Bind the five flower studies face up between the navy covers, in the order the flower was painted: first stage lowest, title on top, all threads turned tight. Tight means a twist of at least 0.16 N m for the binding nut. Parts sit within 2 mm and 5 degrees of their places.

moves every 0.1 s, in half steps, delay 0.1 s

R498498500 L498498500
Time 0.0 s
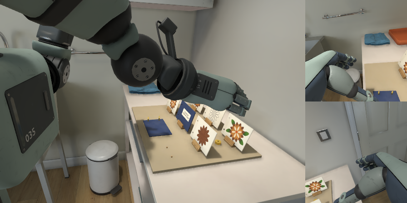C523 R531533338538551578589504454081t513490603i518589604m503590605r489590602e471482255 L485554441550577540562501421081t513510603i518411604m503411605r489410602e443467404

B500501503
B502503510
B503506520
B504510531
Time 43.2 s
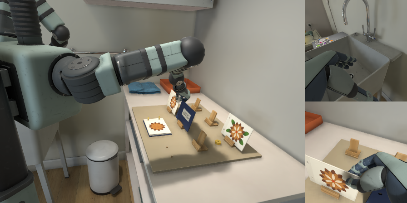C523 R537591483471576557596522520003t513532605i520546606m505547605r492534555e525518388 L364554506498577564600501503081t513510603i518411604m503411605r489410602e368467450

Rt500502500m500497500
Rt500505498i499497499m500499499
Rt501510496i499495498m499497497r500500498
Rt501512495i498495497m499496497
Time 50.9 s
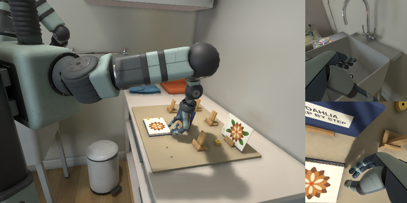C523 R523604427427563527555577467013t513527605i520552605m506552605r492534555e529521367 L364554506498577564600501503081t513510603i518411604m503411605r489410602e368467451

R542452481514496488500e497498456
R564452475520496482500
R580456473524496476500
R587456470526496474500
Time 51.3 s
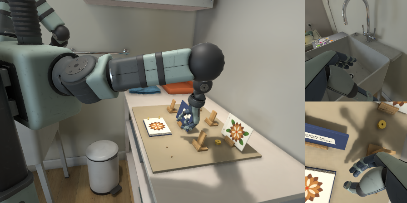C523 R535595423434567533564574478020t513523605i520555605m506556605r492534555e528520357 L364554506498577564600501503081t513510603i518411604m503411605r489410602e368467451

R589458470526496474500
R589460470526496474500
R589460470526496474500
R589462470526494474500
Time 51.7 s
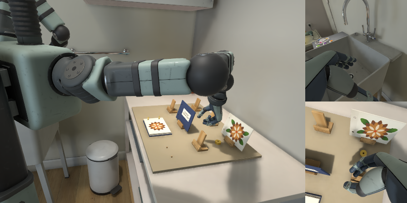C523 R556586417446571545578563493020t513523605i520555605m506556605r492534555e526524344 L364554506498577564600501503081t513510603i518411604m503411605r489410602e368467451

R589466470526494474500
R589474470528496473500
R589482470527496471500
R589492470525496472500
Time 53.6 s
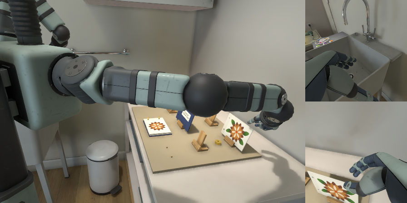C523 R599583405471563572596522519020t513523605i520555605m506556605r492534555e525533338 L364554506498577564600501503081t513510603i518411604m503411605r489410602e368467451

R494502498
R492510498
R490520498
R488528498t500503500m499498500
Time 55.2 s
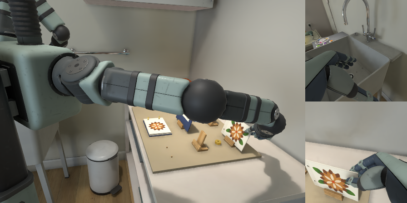C523 R596593405471563572596522519000t513533605i520545605m506545606r492534555e524535336 L364554506498577564600501503081t513510603i518411604m503411605r489410602e368467451

Rt501513495
R498490500t501511496m499494497
R500480502t501510496r500500498
R498464504498502504500t501509497r500500498
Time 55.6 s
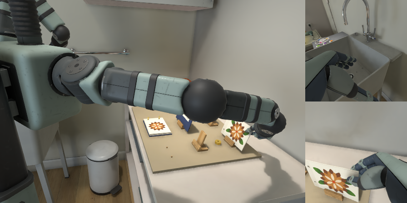C523 R596592405471563572596522519000t513535605i520547605m505545606r492534552e524535336 L364554506498577564600501503081t513510603i518411604m503411605r489410602e368467451

R488452508498502508500i499496499m500495498r500500498
R464444517494500518500t500509497r500500498
R442442523492500526500i499497499r500500498
R427440529491502532500r500501498
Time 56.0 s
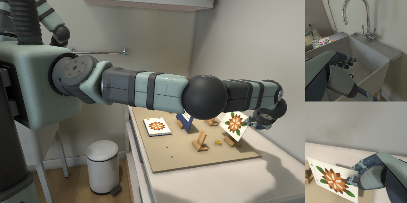C523 R592582408465562570593532518000t513534605i520546605m505545606r492534550e524533336 L364554506498577564600501503081t513510603i518411604m503411605r489410602e368467451

R421442529489502534500
R419442532489500536500
R419444532489500536500r499501500
R419452532489502536500t500508498
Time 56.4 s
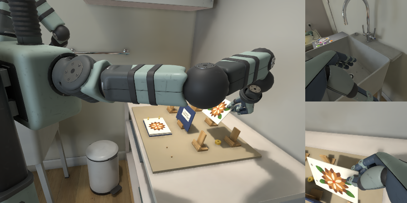C523 R575569414451557566582556513000t513534605i519546605m505544606r492535548e524528337 L364554506498577564600501503081t513510603i518411604m503411605r489410602e368467451

R419464530491502536500
R421484529491502536500
R423504529489502534500
R422526527489500534500
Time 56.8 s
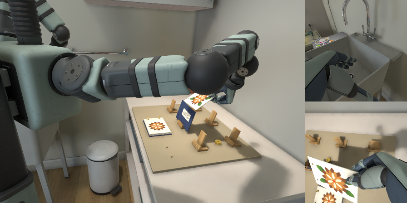C523 R557563420438548563565576505000t513534605i519546605m505544606r491536548e525522341 L364554506498577564600501503081t513510603i518411604m503411605r489410602e368467451

R422544527491500534500
R422560527491502534500
R422568527491502534500
R424572527491502534500
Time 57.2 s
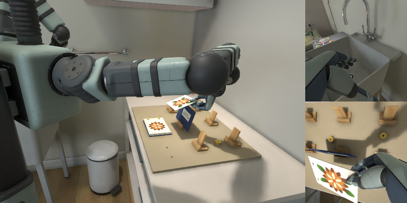C523 R540574426428536560543590498000t513534605i519546605m505544606r491536548e526523344 L364554506498577564600501503081t513510603i518411604m503411605r489410602e368467451

R424572527491502532500
R428570525491502530500
R434568523493502528500
R448560519494502522500
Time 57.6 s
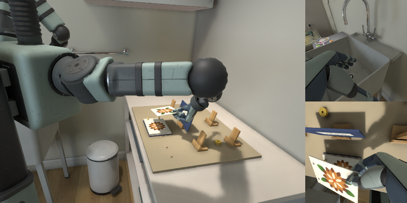C523 R525589432422522558520598490000t513534605i519546605m505544606r491536548e528527348 L364554506498577564600501503081t513510603i518411604m503411605r489410602e368467451

R464550511494502514500
R480534504
R492518502500500502500
R498506500
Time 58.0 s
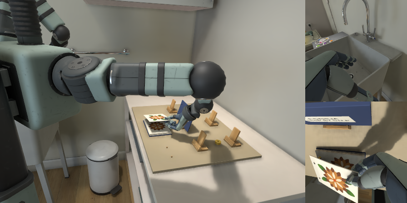C523 R518599434420516558510599487000t513534605i519546605m505544606r491536548e529530353 L364554506498577564600501503081t513510603i518411604m503411605r489410602e368467451

hold
hold
hold
R496500498502500500500
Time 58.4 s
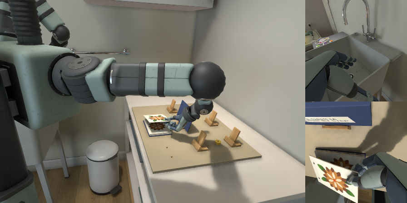C523 R518600434420516558510599487000t513534605i519546605m505544606r491536548e529530353 L364554506498577564600501503081t513510603i518411604m503411605r489410602e368467451

R498502498506502498500
R498508496510502498500
R500510494512500498500
R500512496
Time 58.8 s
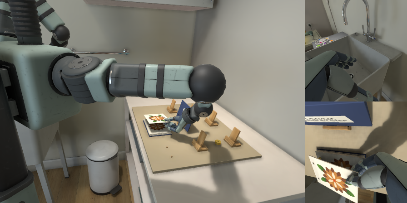C523 R518601434421513560511599492000t513534605i519546605m505544606r491536548e529531351 L364554506498577564600501503081t513510603i518411604m503411605r489410602e368467451

R498512500502500498500
R496510502498500496500
R496508502494500498500
R496506500
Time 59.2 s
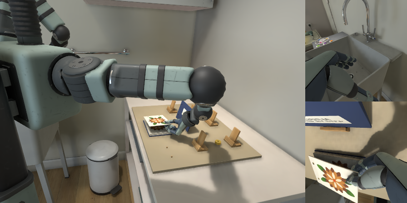C523 R518604434421514560512599493000t513534605i519546605m505544606r491536548e529532351 L364554506498577564600501503081t513510603i518411604m503411605r489410602e368467451

hold
R498500500500500498500
hold
hold
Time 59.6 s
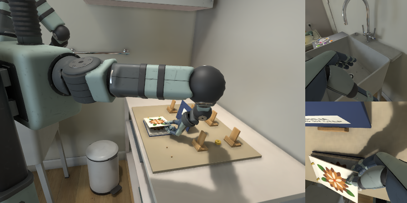C523 R518605434421515559513599492000t513534605i519546605m505544606r491536548e529532352 L364554506498577564600501503081t513510603i518411604m503411605r489410602e368467451

hold
R498498500498500500500t500504498i500498499m500498499
Rt499500500i500499500m500499500
R498498498498500498500t500499500i500501500m500501500
R496498498496500496500m500501500
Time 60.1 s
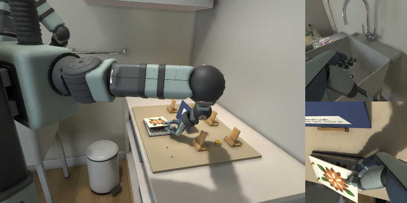C523 R518605434421516559513599491000t513533605i520547605m506545606r491536548e529532353 L364554506498577564600501503081t513510603i518411604m503411605r489410602e368467451

R496498500494500494500t500499500i500502500m500502500
R498498500494500492500i500502500
R498498500488500488500t500495500i500505500m500505500
R494500500482500484500t500493499i500506500m500506499r500499503
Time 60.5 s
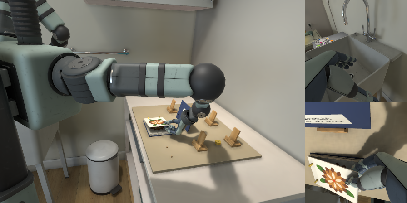C523 R518605434422523558518597486004t513532605i520549605m506547606r491536548e529531353 L364554506498577564600501503081t513510603i518411604m503411605r489410602e368467451

R494500502478500478500t500495499r500499504
R494502504476498476500i500501500r500499505
R494502504474498476500i500499500r500499504
R494502502474498474500r501499503
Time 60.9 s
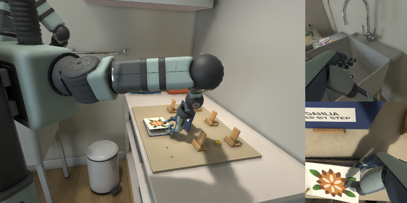C523 R518606435427544552533590471014t513526605i520553605m506551605r491535553e529526359 L364554506498577564600501503081t513510603i518411604m503411605r489410602e368467451

R496500500476500476500
R498500494480500480500r500500501
R502500482488500488500r500500501
R505500470494500494500
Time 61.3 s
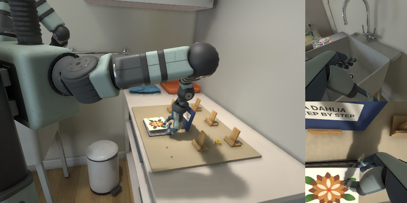C523 R518607434435563543547577457013t513526604i520552605m506552605r492534555e529521368 L364554506498577564600501503081t513510603i518411604m503411605r489410602e368467451

R507494468
R506488474e502508474
R504486484e500504484
R502488490e500502490
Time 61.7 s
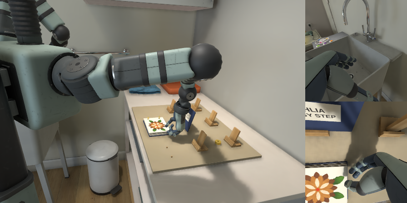C523 R520606428437565542548576456014t513526604i520552605m506552605r492534555e529521363 L364553506498577564600501503081t513510603i518411604m503411605r489410602e368467451

Re500500496
hold
hold
hold
R498490500
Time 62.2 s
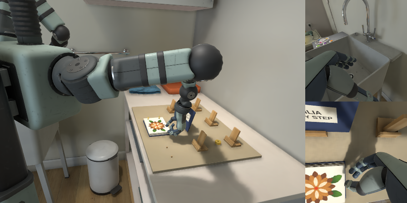C523 R520605427436565542548576456014t513526604i520552605m506552605r492534555e529521361 L364554506498577564600501503081t513510603i518411604m503411605r489410602e368467451

R502478500502498498500t500498500i500502500m500502500
R510462502506496494500t500497500i500503500m500503500
R518450504510496488500
R528446507514494482500
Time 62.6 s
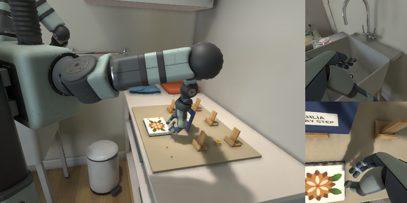C523 R521601427437565543550576458016t513525604i520554605m506554605r492534555e528519360 L364554506498577564600501503081t513510603i518411604m503411605r489410602e368467451

R536446511518490478500
R542446515520488476500
R542448517522488476500
R542452515522490476500
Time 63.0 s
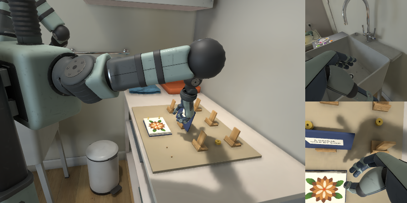C523 R530589430444569547564572471019t513523604i520555605m506555605r492534555e527517354 L364554506498577564600501503081t513510603i518411604m503411605r489410602e368467451

R540456515522490474500
R536464513522490474500
R530472511522490474500
R526482510522490474500
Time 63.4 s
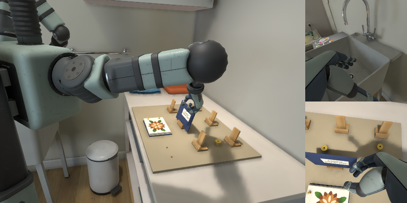C523 R539580434453570554578562488019t513523604i520555605m506555605r492534555e526518348 L364554506498577564600501503081t513510603i518411604m503411605r489410602e368467451

R524492508520490474500
R520500508520488474500
R516504508522488474500
R516508506522490474500
